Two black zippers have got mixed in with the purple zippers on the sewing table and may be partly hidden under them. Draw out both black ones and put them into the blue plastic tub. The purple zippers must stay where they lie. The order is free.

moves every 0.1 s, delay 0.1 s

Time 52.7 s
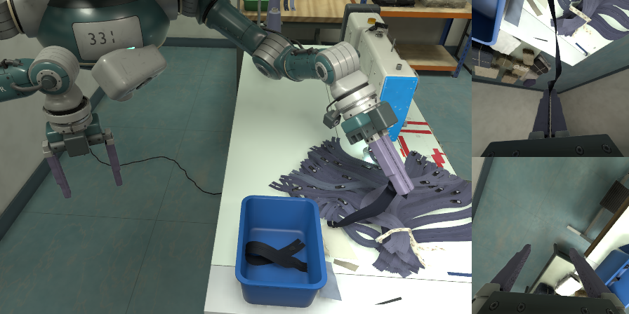C539 R433622377500600500593500536080e378571377 L569605361548565441578499562002e520586444

L499443512491495493500
L499442511491495493500
L499442511491495493500
L498444511492495493500
L495450509493495493500
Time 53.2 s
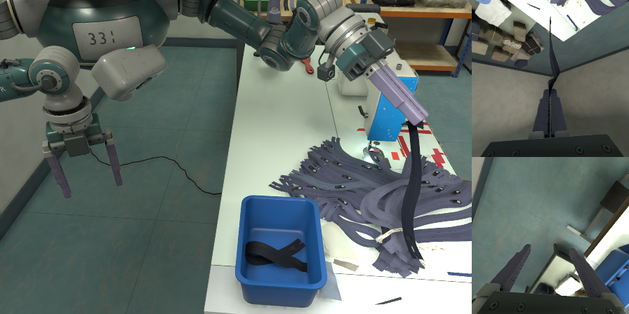C539 R433622377500600500593500536080e378571377 L568571368562546436572500570002e524581447

L490456505494495494500
L481471498495495496500
L473485492497495498500
L467495489499495499500
L464498487500495500500
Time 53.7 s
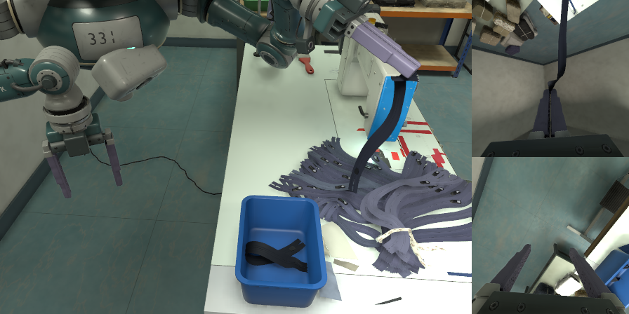C539 R433622377500600500593500536080e378571377 L556557367571537440565501576002e520578438

L463500486500495500500
L463500485500495500500
L464501486500495500500
L465503487501495501500
L469510488501496502500
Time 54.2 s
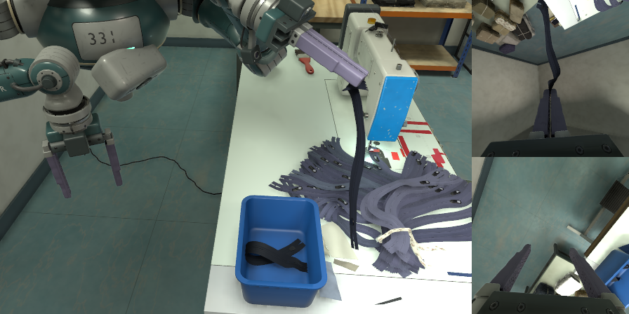C539 R433622377500600500593500536080e378571377 L537558359576537447557501582002e509576425

L475519490502497503500e485502490
L484534494503498504500
L493546497504499506500
L498554499505500508500
L499557500506501509500
